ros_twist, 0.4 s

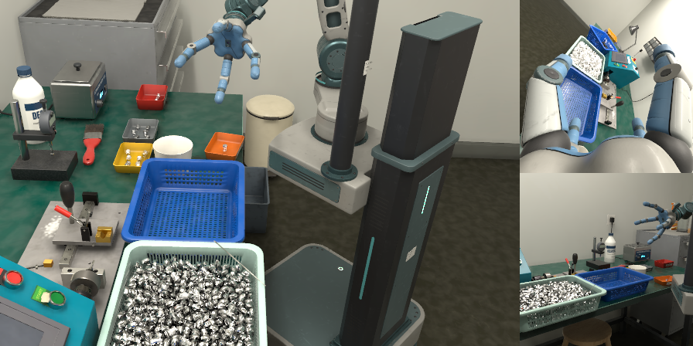R 196 328 1089, -52 80 -29, 83 56 3, 156, tips 0 -85 159, 103 0 153, 0 90 158, -90 0 158. Camera -661 1126 1546, 56 -63 -53, -72 -69 6

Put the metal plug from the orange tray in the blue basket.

twist: {linear: {x: 0.000, y: 0.000, z: 0.000}, angular: {x: 0.00, y: 0.00, z: 0.00}}
gripper: {position: 0.083}
thumb: {thumb_x: 0.000, thumb_y: 0.076, thumb_z: -0.007}
index: {index_x: 0.039, index_y: 0.000, index_z: -0.028}
middle: {middle_x: 0.000, middle_y: -0.039, middle_z: 0.006}
ring: {ring_x: 0.039, ring_y: 0.000, ring_z: 0.006}
